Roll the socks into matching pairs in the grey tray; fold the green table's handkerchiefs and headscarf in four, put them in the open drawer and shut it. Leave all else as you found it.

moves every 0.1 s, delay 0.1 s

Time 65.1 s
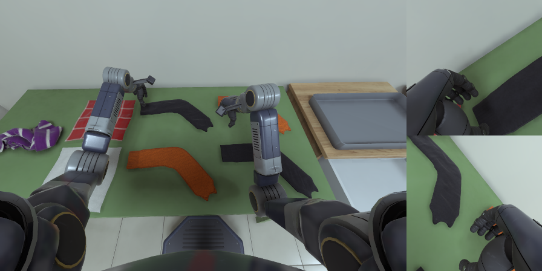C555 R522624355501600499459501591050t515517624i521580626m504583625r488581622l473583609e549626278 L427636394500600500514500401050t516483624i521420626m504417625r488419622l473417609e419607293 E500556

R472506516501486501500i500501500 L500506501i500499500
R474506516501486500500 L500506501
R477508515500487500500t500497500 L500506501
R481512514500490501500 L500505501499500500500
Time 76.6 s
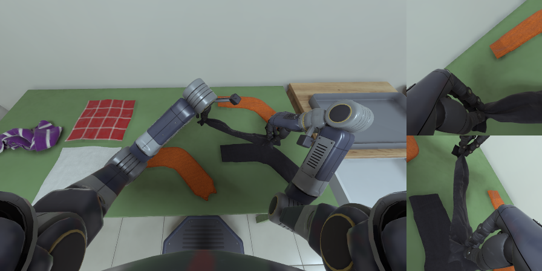C555 R564622331500600500435500576000t516536625i521549625m508549626r487547621l473549609e563629269 L503622356500600500503500400000t517462625i523449626m507451625r488453622l473451609e443611297 E500556

R522502487e518500487 L524501488
R521501488500501500500e516499488 L522501489500501500500
R520501489e515499489 L521501489
R519501489500501500500e513499490 L520501490500501500500
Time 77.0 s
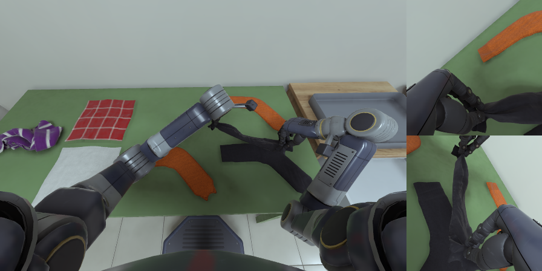C555 R574623325500600500436500577000t516536625i521549625m508549626r488547621l473549609e572629264 L513623351500600499501499400000t517462625i523449626m507451625r488453622l473451609e449610299 E500556

R518501490e511498491 L518502491
R517501491499501500500e510498491 L517502491500501499500
R515502491e509499492 L515501492
R511501493e506500494 L511500494500501500500
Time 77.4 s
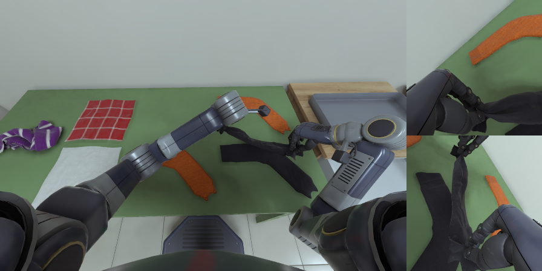C555 R583624321500600499437500578000t516536625i521549625m508549626r487547621l473549609e577628259 L522624347500600499500499400000t517462625i523449626m507451625r488453622l473451609e455609300 E500556

Re503500498
hold
hold
L499500499
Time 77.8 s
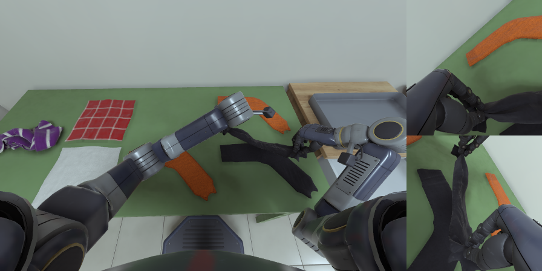C555 R585624320500600499437500578000t516536625i521549625m508549626r488547621l473549609e578628258 L524624346500600499500499400000t517462625i523449626m507451625r488453622l473451609e457609300 E500556

L499500499
R498499499 L498500499
L498500499
hold
hold
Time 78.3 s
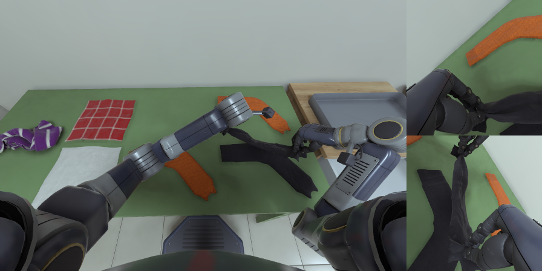C555 R584624320500600499437500578000t516536625i521549625m508549626r487547621l473549609e578628258 L524624346500600499500499400000t517462625i523449626m507451625r488453622l473451609e456609300 E500556

R499499499501500500500
hold
L498499499
R498499500 L497499500 B499499500
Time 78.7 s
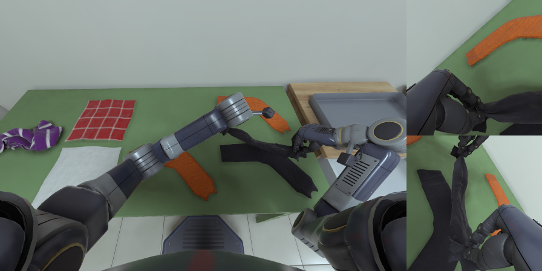C555 R584624320500600500437500578000t516536625i521549625m508549626r488547621l473549609e578628258 L524624346500600499500499400000t517462625i523449626m507451625r488453622l473451609e456609300 E500556

R497499501 L497500501 B499498500
R496499501 L497500501 B498497500
R496500501 L496499501 B498496500
R495500501 L495499501 B497495500
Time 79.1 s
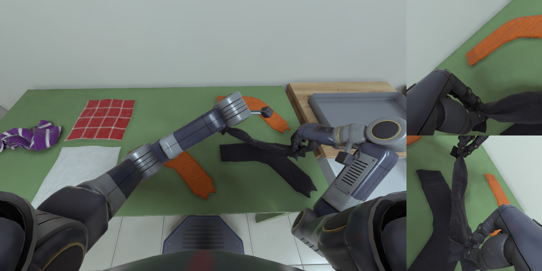C555 R583624321500600500437500578000t516536625i521549625m508549626r487547621l473549609e578628258 L523624347500600499500499400000t517462625i523449626m507451625r488453622l473451609e456609300 E500556

R494499502 L495499502 B497495500
R494499502 L494499502 B496495500
R493499503 L492499503 B496494501
R492499503 L492499504 B496493501
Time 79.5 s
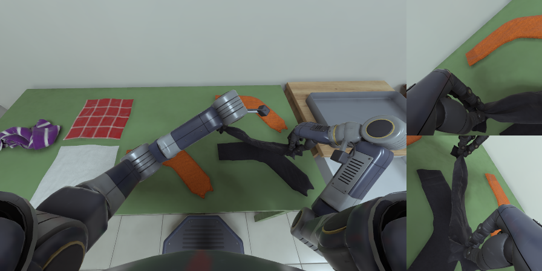C555 R581624322500600500437500578000t516536625i521549625m508549626r487547621l473549609e577628258 L520624348500600499500499400000t517462625i523449626m507451625r488453622l473451609e454609300 E500556

R492499504 L492499504 B495492500
R491500504500501500500 L492500504 B495491500
R491499504 L491500504 B494491500
R490499505 L490499505 B494491500
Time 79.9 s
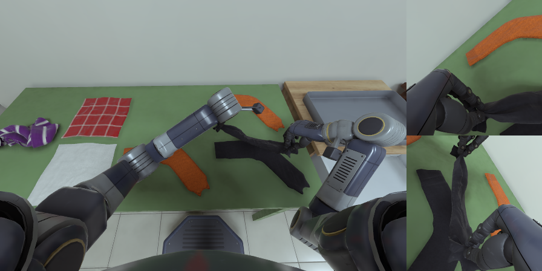C555 R578624324500600500438500578000t516536625i521549625m508549626r487547621l473549609e576628259 L517624351500600499500499400000t517462625i523449626m507451625r488453622l473451609e452610300 E500556

R489499505 L489499505 B494490501
R488499505 L488500506 B493489501
R488499506 L489500506 B493489500
R489499506 L489499506 B493488500
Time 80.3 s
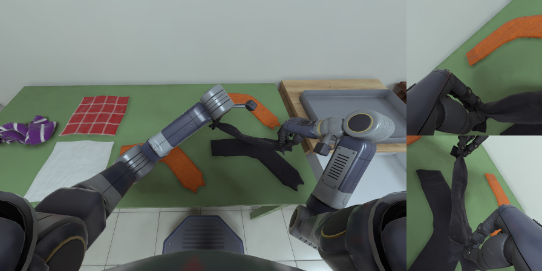C555 R573624327500600500438500578000t516536625i521549625m508549626r487547621l473549609e576628260 L512624354500600499500499400000t517462625i523449626m507451625r488453622l473451609e449610299 E500556

R488499506 L488499506501501500500 B492488501
R488500507 L487500507 B492488501
R487499506 L486499507 B492487500
R486499507 L486499507e491498502 B492487500
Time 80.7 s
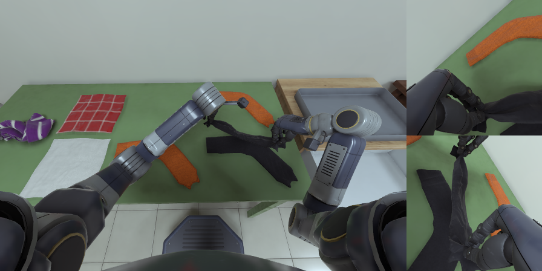C555 R568624331500600500438500578000t516536625i521549625m508549626r487547621l473549609e575628262 L507624357500600500499500400000t517462625i523449626m507451625r488453622l473451609e446611298 E500556

R487500507 L487499507 B492487501
R486499507 L487499508 B491486501
R485499508 L486499508 B491486501
R487499507 L486499507 B491486500
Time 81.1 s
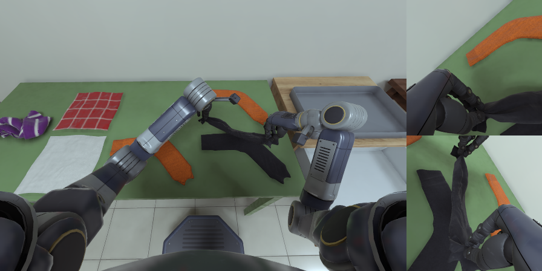C555 R562624334500600500438500578000t516536625i521549625m508549626r487547621l473549609e575628264 L501624361500600500499500400000t517462625i523449626m507451625r488453622l473451609e442611298 E500556

R486499507 L486499507 B491486500
R486500508 L486500508 B491486501
R486500508 L486500508 B491486501
R486499507 L486499508 B491486501
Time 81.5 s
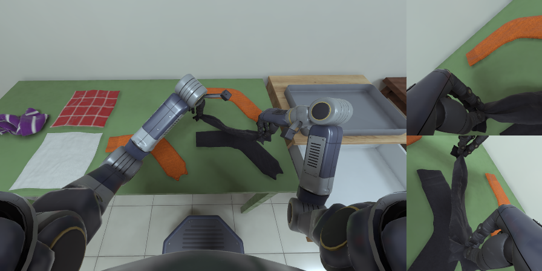C555 R556624338500600500438500578000t516536625i521549625m508549626r488547621l473549609e574627267 L495624364500600500499500400000t517462625i523449626m507451625r488453622l473451609e439611298 E500556

R486499507501501500500 L486499508 B491486501
R486499507 L486499508 B492486500
R486499508 L486499508 B492486500
R486500508 L487499508 B491486501
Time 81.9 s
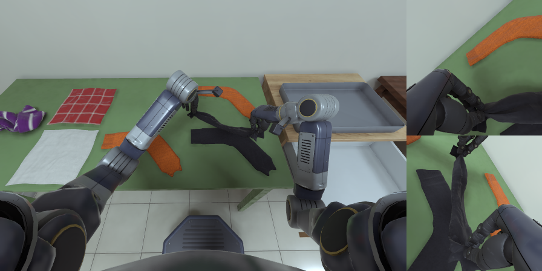C555 R550624342500600500438500579000t516536625i521549625m508549626r488547621l473549609e574627269 L489624369500600500499500400000t517462625i523449626m507451625r488453622l473451609e436611298 E500556

R487500507 L487500508500501500500 B491486501
R487499506 L487499507 B492487500
R487499506 L487499507 B492487500
R488499507 L487500507 B492487501
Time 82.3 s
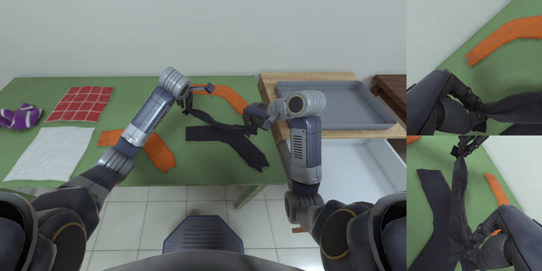C555 R544624345500600500438500579000t516536625i521549625m508549626r487547621l473549609e573626273 L483624372500600500498500400000t517462625i523449626m507451625r488453622l473451609e434611297 E500556

R488499507 L488500506 B492488501
R489499506 L489499506 B493488500
R489499505 L489499506 B493489500
R489500506 L490499506e493496502 B493489501
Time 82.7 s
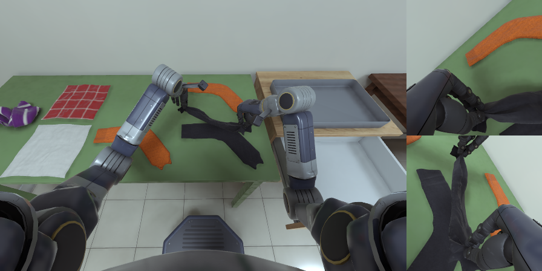C555 R539624348500600500438500579000t516536625i521549625m508549626r488547621l473549609e573624276 L478624376500600500498500400000t517462625i523449626m507451625r488453622l473451609e432610297 E500556

R489500506500501500500 L490499506 B493490501
R490499505 L490499505 B494490500
R491499504e502495507 L491499504 B494491500
R492499504 L491500505 B495491501
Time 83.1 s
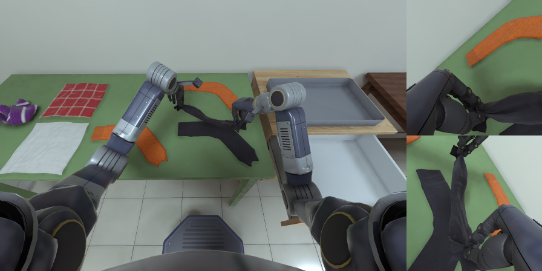C555 R534624351500600500439500579000t516536625i521549625m508549626r488547621l473549609e573623279 L474624378500600500498500400000t517462625i523449626m507451625r488453622l473451609e430609298 E500556

R493499504 L492500504 B495492501
R493500503 L493499503 B495493500
R493500503 L494499503 B496493500
R494499503 L494499503 B497494500
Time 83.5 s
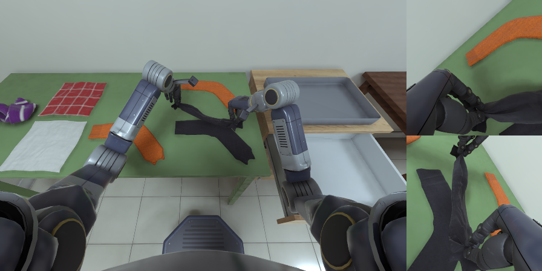C555 R531624353500600500439500579000t516536625i521549625m508549626r488547621l473549609e573622280 L471624380500600500498500400000t517462625i523449626m507451625r488453622l473451609e429608297 E500556

R495499503 L495500503 B497495500
R496499502 L496500502 B497496500
R496499500 L496499501 B497496500
R497499500 L497498500 B498497500
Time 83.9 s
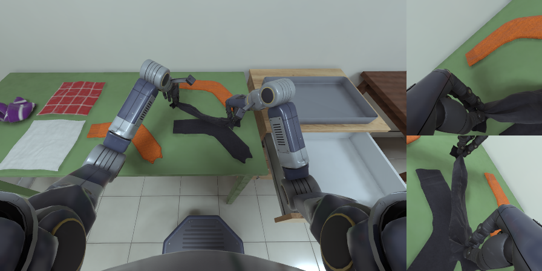C555 R529624355500600500439500579000t516536625i521549625m508549626r487547621l473549609e573621282 L469624382500600499498499400000t517462625i523449626m507451625r488453622l473451609e428608297 E500556

R498500500 L498499500 B499498500
R499500500 B499498500
L498500500
R499499499
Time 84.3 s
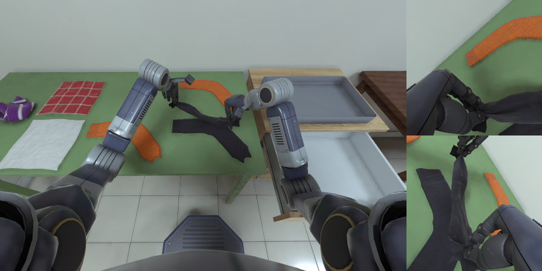C555 R528624355500600500439500579000t516536625i521549625m508549626r487547621l473549609e573621282 L468624382500600500498500400000t517462625i523449626m507451625r488453622l473451609e428608297 E500556

hold
L500499499
hold
hold
hold
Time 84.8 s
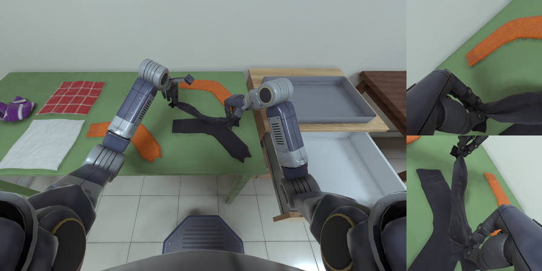C555 R528624355500600500439500579000t516536625i521549625m508549626r487547621l473549609e573621282 L468624382500600500498500400000t517462625i523449626m507451625r488453622l473451609e428608297 E500556

R502499504500498500500 L501502495
R503499509500496500500 L502506491
R504499512500495500500 L503508489500499500500
R504499513500495500500 L503510488
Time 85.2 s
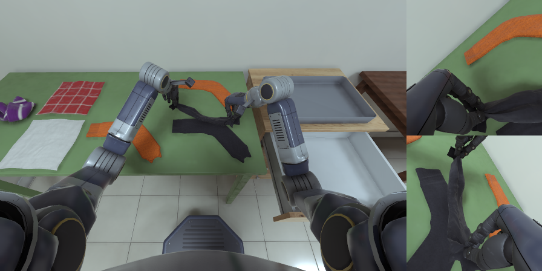C555 R529624358500600500436500577000t516536625i521549625m508549626r487547621l473549609e573620284 L468626380500600500498500400000t517462625i523449626m507451625r488453622l473451609e428609296 E500556

R504499513501494500500 L503511488500499500500
R504500513501493500500 L503512488500499500500
R504500512500493500500 L503513487500499500500
R503500510500493500500 L502514488500499500500
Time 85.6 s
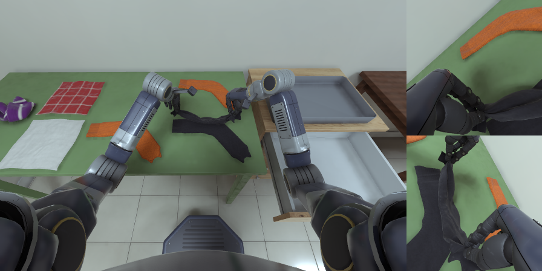C555 R531624364500600500429500570000t516536625i521549625m508549626r487547621l473549609e575616288 L470631375500600500500500400000t517462625i523449626m507451625r488453622l473451609e429613292 E500556

R502500509500493500500 L502515489500499500500
R501500507500494500500 L502515490
R500504505501494500500 L501516491
R500508504501494500500 L501516492
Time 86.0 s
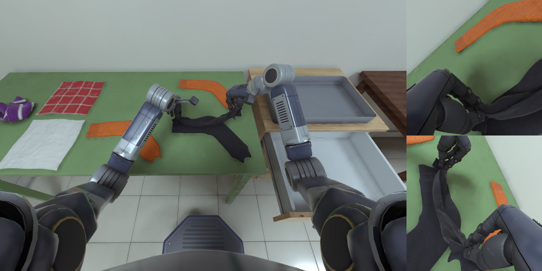C555 R531625368500600500422500562000t516536625i521549625m508549626r487547621l473549609e575613292 L471638371500600500501500400000t517462625i523449626m507451625r488453622l473451609e430618286 E500556

R500511502500495500500 L501515493
R500510500500496500500 L501514494
R500507494500500500500 L500512495
R500504487500504500500 L500510496
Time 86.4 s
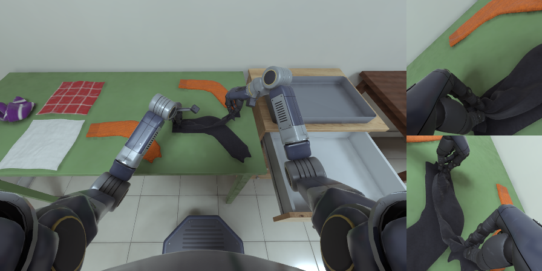C555 R531629369500600500418500557000t516536625i521549625m508549626r488547621l473549609e575613292 L471645368500600500501500400000t517462625i523449626m507451625r488453622l473451609e431621281 E500556

R500503483500505500500
R500504481500506500500 L500501498
R500506480500507500500
R500507480500507500500
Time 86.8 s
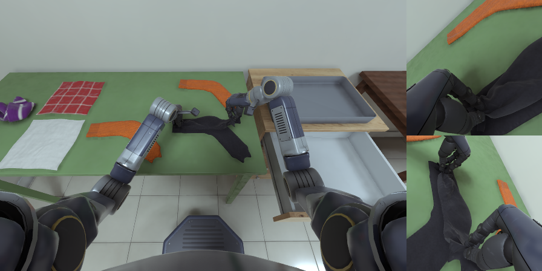C555 R531631362500600500423500564000t516536625i521549625m508549626r487547621l473549609e575618286 L471647368500600500501500400000t517462625i523449626m507451625r488453622l473451609e431623279 E500556

R499508480500506500500
R500510479500506500500
R501511480500506500500
R502512481500505500500
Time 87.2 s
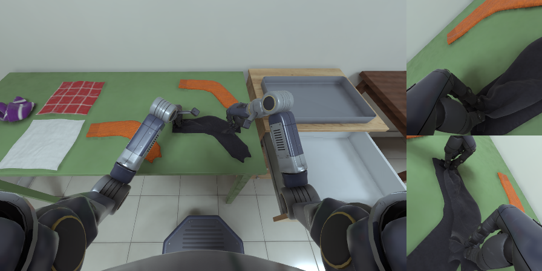C555 R532636353500600500430500571000t516536625i521549625m508549626r487547621l473549609e572624276 L471647368500600500501500400000t517462625i523449626m507451625r488453622l473451609e431623279 E500556

R503514482499505500500
R504515483499504500500
R504514485500504499500
R504513487500504499500
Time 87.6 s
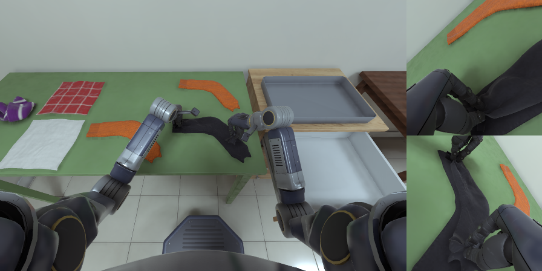C555 R533642346500600500435500576000t516536625i521549625m508549626r488547621l473549609e568629265 L471647368500600500501500400000t517462625i523449626m507451625r488453622l473451609e431622279 E500556

R504513489500503500500
R504511490500502500500
R502506494
R500501498500501500500
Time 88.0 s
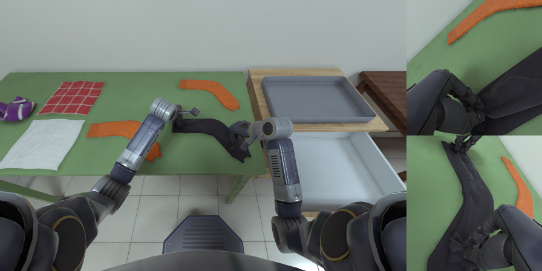C555 R535647342500600500438500579000t516536625i521549625m508549626r487547621l473549609e564632256 L471647368500600500501500400000t517462625i523449626m507451625r488453622l473451609e431622279 E500556

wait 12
R500500499
hold
hold
R501500498t502528488i499489495m497497497r499507502l498506501 Lt502473488i497514494m498503497r499495501l498495501
R502500497t500500498i501513502m496515501r499518502l496521503 Lt499498497i499494500m498487501r499481502l496482502
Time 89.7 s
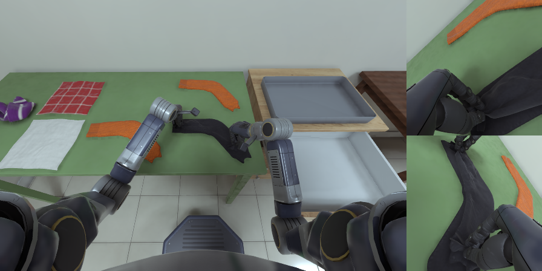C555 R535647342500600500439500579000t516536625i521549625m508549626r488547621l473549609e563632256 L471647368500600500501500400000t517462625i523449626m507451625r488453622l473451609e431622279 E500556

R502499496t499476499i500528501m497532500r498533502l499533501 Lt498521500i499475500m498470502r499472500l499471500
R502499496t500468500i500536500m498535500r500531500l501528499 Lt499528500i499473499m499475500r500474499
R503500496t500471500i499524498m499522499r501519498l502517498 Li498478499r501484498l502486499
R503500495t500488499i499511498r502509498l502509498 Lt500511500i499490499m500492499r501492499l502492499
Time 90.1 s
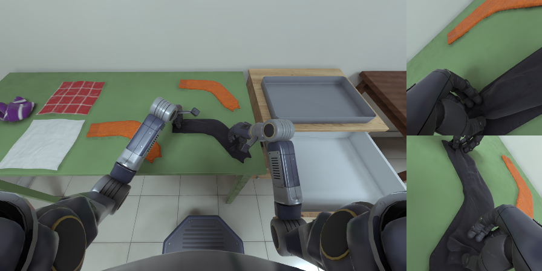C555 R536647340500600500439500579041t515520625i522575627m504577626r486577624l470579611e563632254 L471647368500600500501500400034t515476625i522429626m504427627r486427623l471425610e431622279 E500556

R503500495 Lt500502500i499497500m500495500
R504500495
R503500495
R503499495
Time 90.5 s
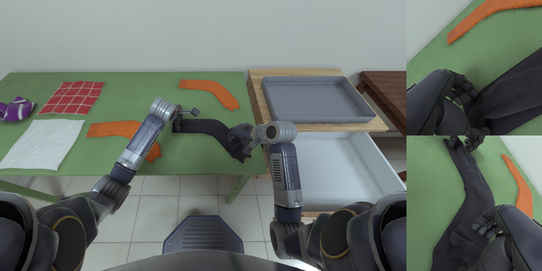C555 R537648339500600500439500579063t515508624i521586625m504585625r488586622l472588609e562632253 L471647368500600500501500400053t515487625i521419626m504420625r487419622l472418609e431622279 E500556

R503499496
R502500497
R502498496 L498493498
R503494495 L496484497
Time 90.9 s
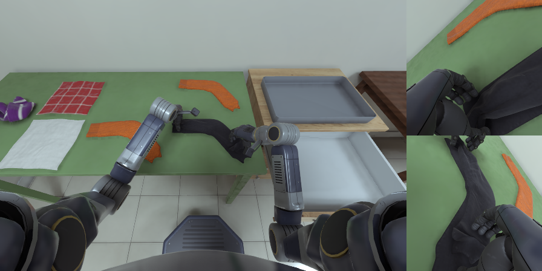C555 R538648337500600500439500579063t515508624i521586625m504585625r488586622l472588609e561633251 L471647368500600500501500400053t515487625i521419626m504419625r487419622l473417609e431622279 E500556

R503491495 L493479496e493495505
R503491494 L490478496
R504490493 L487479495
R505490492 L484481494
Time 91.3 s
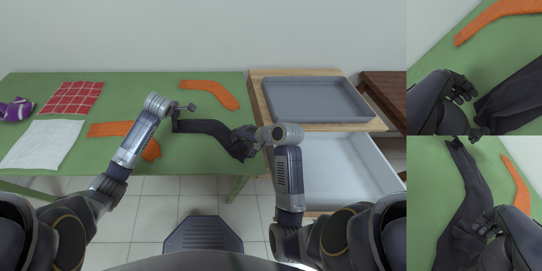C555 R540645335500600500439500579063t515508624i521586625m504585625r488586622l472588609e561633251 L468639367500600500501500400053t515487625i521419626m504419625r487419622l473417609e429621281 E500556

R505490492 L480483493
R505490492 L477484493
R505490492 L475486493
R505492493 L474489493
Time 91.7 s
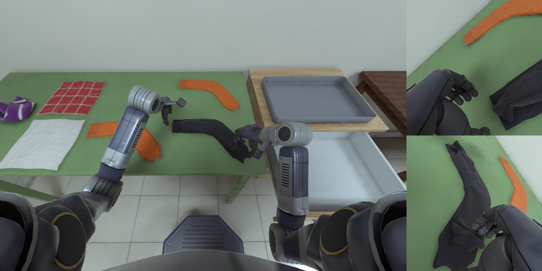C555 R542640332500600500439500579063t515508624i521586625m504585625r488586622l472588609e561633251 L460632364500600500501500400053t515487625i521419626m504419625r487419622l473417609e426621280 E500556

R505493493 L476493493
R504494494 L478495494
R502496496 L486497496
R501498498 L495498498
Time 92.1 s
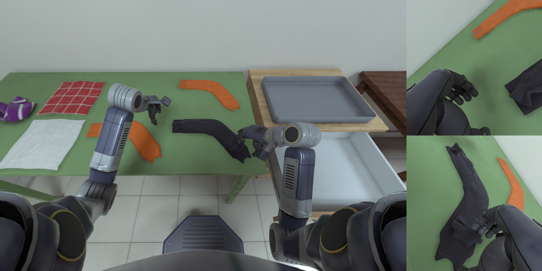C555 R544637330500600500439500579063t515508624i521586625m504585625r488586622l472588609e561633251 L449628361500600500501500400053t515487625i521419626m504419625r487419622l473417609e423621277 E500556

hold
hold
hold
hold
hold
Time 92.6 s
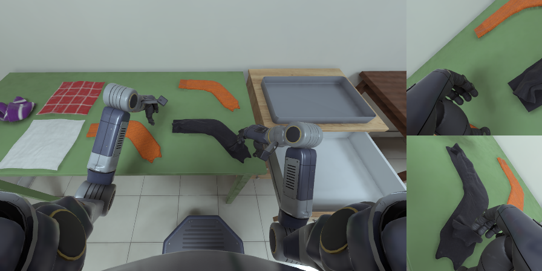C555 R544637329500600500439500579063t515508624i521586625m504585625r488586622l472588609e561633251 L448628361500600500501500400053t515487625i521419626m504419625r487419622l473417609e423621276 E500556

R501500499 L501499500
hold
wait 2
R497503500t500509500i500493500m500493500r500493500l500494500
R495506502501500501500t500514500i500487500m500488500r500488500l500489500
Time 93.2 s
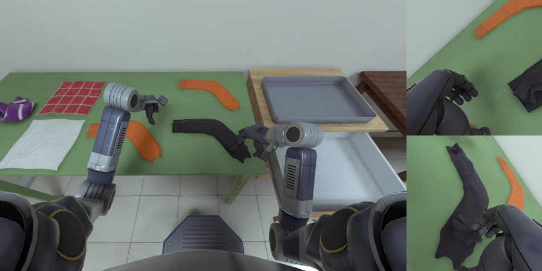C555 R545637329500600500439500579063t515508624i521586625m504585625r488586622l472588609e561633251 L448628361500600500501500400053t515487625i521419626m504419625r487419622l473417609e423621277 E500556

R494507503t500513500i500488500m500488500r500488500l500489500
R494508502501501501500t500503500i500499500m500499500r500494500l500495500
R495510502502501501500t501513498i500494499m500497499r500496500l500496500
R496511501t500502500i500497500m500497500
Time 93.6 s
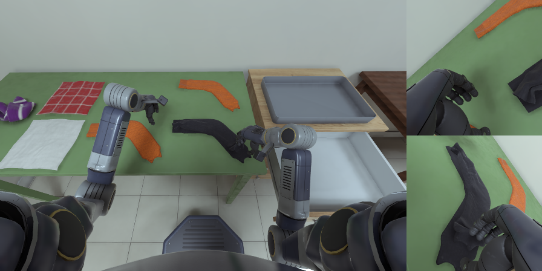C555 R542640331499600501440499580039t515521624i521574625m504574625r488574622l472576610e559633249 L448628361500600500501500400053t515487625i521419626m504419625r487419622l473417609e423621276 E500556

R498511500i500499500m500498500
R499512500501501500500t501510498i500493499m500495499
R500512500t500498500i500501500m501500500
R500511499t500506499i500496500m500497500r500495500l500495500
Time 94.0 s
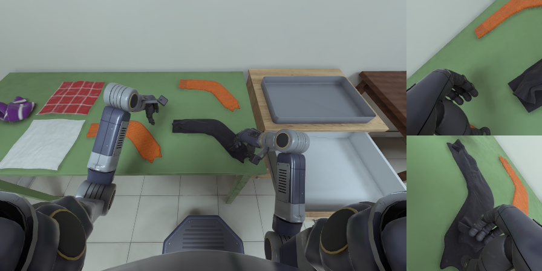C555 R541646331498600503440497580031t515526624i521571625m504572625r488572622l472574610e556633245 L448628361500600500501500400053t515487625i521419626m504419625r487419622l473417609e423621276 E500556

R500509499t499493502i500503501m500501501r500500499l500500499
R500507499r500501500l500501500
R501504499
Rt500497500
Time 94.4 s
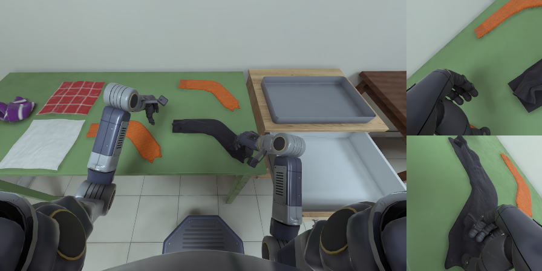C555 R541650332498600503441496580029t515525624i521569625m504570625r488571621l472573609e554633242 L448628361500600500501500400053t515487625i521419626m504419625r487419622l473417609e423621277 E500556

Rt500497500
Rt500496500
Rt500502500i500497500m500496500r500495500l500496500
R500502500t500503500i500496500m500495500l500495500
R499502501i500496500r500494500
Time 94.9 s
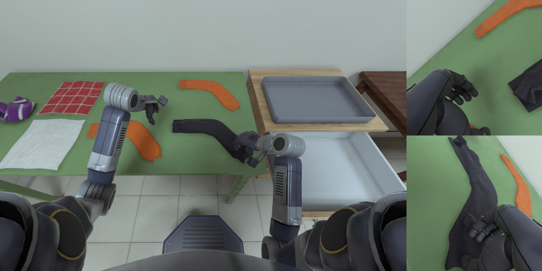C555 R541650332498600503441496580029t515525624i521569625m504569625r488569622l472572610e554633242 L448628361500600500501500400053t515487625i521419626m504419625r487419622l473417609e423621277 E500556

R499502501t500503500i500495500m500495500r500494500l500494500
R499502501t500503500i500496500m500495500r500495500l500494500
R499503501t500503500i500496500m500495500r500494500l501494500
R499503501t500504500i500495500m500495500r500494500l501494500
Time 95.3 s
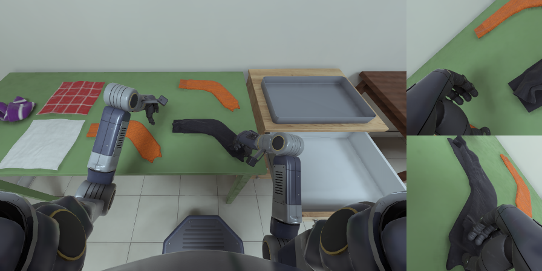C555 R540650333498600504440496580020t515528624i521563625m504563625r488562622l472564610e555633243 L448628361500600500501500400053t515487625i521419626m504419625r487419622l473417609e423621277 E500556

R499502501t500504500m500495500r500494500l500494500
R499503501t500504500i500496500m500495500r500494500l500494500
R499503501t500504500i500495500m500495500r500494500l500494500
R499502501t500504500m500495500r500494500l500494500
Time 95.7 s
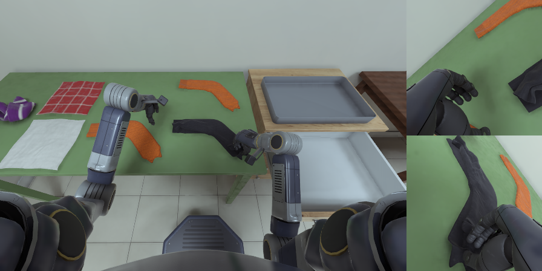C555 R539650334498600504441496580011t515532624i521558625m504558625r488555622l472557610e556633244 L448628361500600500501500400053t515487625i521419626m504419625r487419622l473417609e423621277 E500556

R499503501t500505500i500496500m500495500r500494499l500494499
R499503501t500505500i500495500m500495500r500495499l500495499
Rt500505500m500495500
R500503499t500506500i500496500m500495500r500498500
